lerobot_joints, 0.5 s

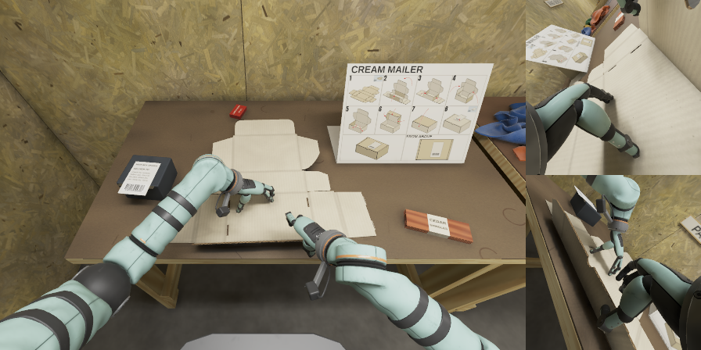R joints 10 30 -39 130 24 -73 46, 379 -80 849, 26 11 -96, 83 48 28, 33, tips 11 8 92, 13 70 92, 5 37 63. L joints 38 13 -28 78 70 -78 -14, 505 22 792, 2 -3 -100, -39 92 -3, 81, tips 12 11 103, 18 -88 104, 6 -91 105. Torso joints 269. Base. Head 0 45. Camera 120 0 1392, 64 0 -77, 0 -100 0
{"right_j1.pos": 9.6, "right_j2.pos": 30.5, "right_j3.pos": -38.9, "right_j4.pos": 129.6, "right_j5.pos": 23.8, "right_j6.pos": -73.2, "right_j7.pos": 46.2, "right_grip.pos": 40, "right_thumb_x.pos": 11.1, "right_thumb_y.pos": 8.3, "right_thumb_z.pos": 92.1, "right_index_x.pos": 12.6, "right_index_y.pos": 70.3, "right_index_z.pos": 92.3, "right_middle_x.pos": 5.3, "right_middle_y.pos": 36.6, "right_middle_z.pos": 62.6, "left_j1.pos": 37.7, "left_j2.pos": 13.5, "left_j3.pos": -27.8, "left_j4.pos": 77.7, "left_j5.pos": 70.3, "left_j6.pos": -77.7, "left_j7.pos": -13.9, "left_grip.pos": 100, "left_thumb_x.pos": 12.2, "left_thumb_y.pos": 10.7, "left_thumb_z.pos": 103.1, "left_index_x.pos": 17.8, "left_index_y.pos": -88.5, "left_index_z.pos": 104.5, "left_middle_x.pos": 5.6, "left_middle_y.pos": -90.8, "left_middle_z.pos": 104.6, "t1.pos": 268.9, "forward.pos": 0.0, "left.pos": 0.0, "turn_left.pos": 0.0, "pan.pos": 0.1, "tilt.pos": 45.1}

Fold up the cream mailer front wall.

{"right_j1.pos": 16.0, "right_j2.pos": 40.8, "right_j3.pos": -18.8, "right_j4.pos": 125.1, "right_j5.pos": 66.7, "right_j6.pos": -78.4, "right_j7.pos": 54.7, "right_grip.pos": 71, "right_thumb_x.pos": 14.4, "right_thumb_y.pos": -10.1, "right_thumb_z.pos": 103.9, "right_index_x.pos": 13.1, "right_index_y.pos": 86.3, "right_index_z.pos": 105.1, "right_middle_x.pos": 5.3, "right_middle_y.pos": 36.0, "right_middle_z.pos": 62.0, "left_j1.pos": 32.2, "left_j2.pos": 14.9, "left_j3.pos": -31.2, "left_j4.pos": 94.7, "left_j5.pos": 57.6, "left_j6.pos": -82.7, "left_j7.pos": 3.6, "left_grip.pos": 100, "left_thumb_x.pos": 13.4, "left_thumb_y.pos": 9.5, "left_thumb_z.pos": 103.9, "left_index_x.pos": 17.8, "left_index_y.pos": -88.5, "left_index_z.pos": 104.7, "left_middle_x.pos": 4.5, "left_middle_y.pos": -87.7, "left_middle_z.pos": 106.3, "t1.pos": 268.9, "forward.pos": 0.0, "left.pos": 0.0, "turn_left.pos": 0.0, "pan.pos": 0.1, "tilt.pos": 45.0}
